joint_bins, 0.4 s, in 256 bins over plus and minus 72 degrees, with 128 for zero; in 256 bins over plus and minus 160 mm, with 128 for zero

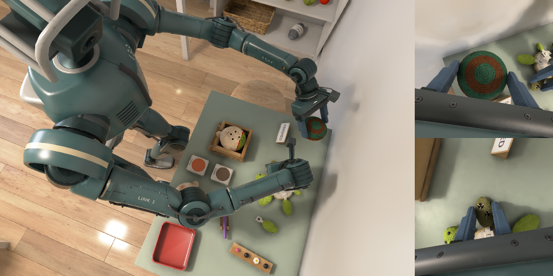R joints 61 7 -52 48 68 -89 100, 568 -41 19, -13 35 -93, 94 35 0, 28. L joints 61 21 -52 66 -118 64 -13, 668 90 102, 45 -43 -79, -69 -72 -1, 82. Torso joints 355. Base. Camera 385 -348 946, -7 37 -93, 99 17 0

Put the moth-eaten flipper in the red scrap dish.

131 130 130 134 129 122 133 51 128 128 128 128 128 128 128 169 128 128 128 128
